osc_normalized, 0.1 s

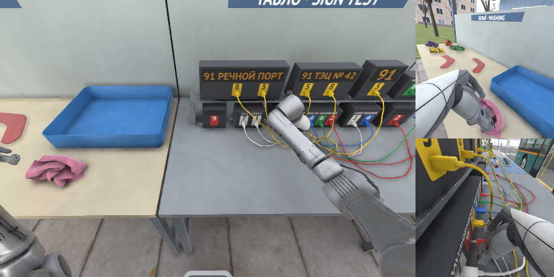R 768 -418 857, 49 4 -87, -21 -96 -16, 1, tips 17 37 123, 20 60 123, 7 49 68, -11 47 60. L 446 562 1046, 58 -28 -77, -43 -90 0, 15, tips 16 -28 122, 18 -73 124, 7 -47 80, -11 -44 71. Base. Head 0 46. Camera 134 1 1434, 69 0 -72, 0 -100 0

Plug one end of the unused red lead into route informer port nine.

[0.028, 0.006, -0.001, 0.000, 0.000, 0.000, 1.00, 0.000, 0.000, 0.000, 0.000, 0.000, 0.000, 0.000, 0.000, 0.000, 0.000, 0.000, 0.000, -0.001, 0.002, -0.001, 0.000, 0.000, 0.000, 0.71, 0.000, 0.000, 0.000, 0.000, 0.000, 0.000, 0.000, 0.000, 0.000, 0.000, 0.000, 0.000, 0.000, 0.000, 0.000, 0.000, 0.000]
